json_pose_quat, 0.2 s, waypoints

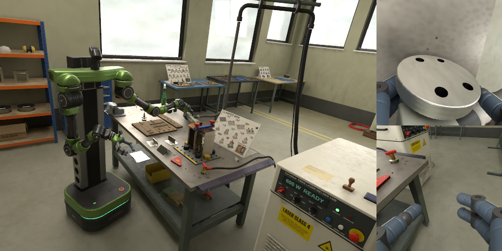R 525 -86 875, 90 11 -42, 15 -99 5, 49, tips 0 -34 146, 12 33 147, -12 33 147. L 202 1010 775, 15 34 -93, 27 89 37, 59, tips 0 46 145, 12 -27 146, -12 -33 145. Base. Camera 1596 -962 1617, -54 76 -36, 79 61 10
{"right": {"position": [0.525, -0.086, 0.875], "rotation": [0.020, -0.840, -0.074, -0.537], "gripper": 0.049, "thumb": [0.000, -0.034, 0.146], "index": [0.012, 0.033, 0.147], "middle": [-0.012, 0.033, 0.147]}, "left": {"position": [0.202, 1.010, 0.775], "rotation": [0.050, 0.149, 0.971, 0.181], "gripper": 0.059, "thumb": [0.000, 0.046, 0.145], "index": [0.012, -0.027, 0.146], "middle": [-0.012, -0.033, 0.145]}, "base": [0.000, 0.000, 0.000]}

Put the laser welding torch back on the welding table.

{"right": {"position": [0.525, -0.085, 0.875], "middle": [-0.012, 0.032, 0.147]}, "left": {"position": [0.200, 1.005, 0.775], "rotation": [0.024, 0.149, 0.976, 0.155], "gripper": 0.119, "thumb": [0.000, 0.064, 0.145], "index": [0.012, -0.071, 0.142], "middle": [-0.012, -0.074, 0.142]}}
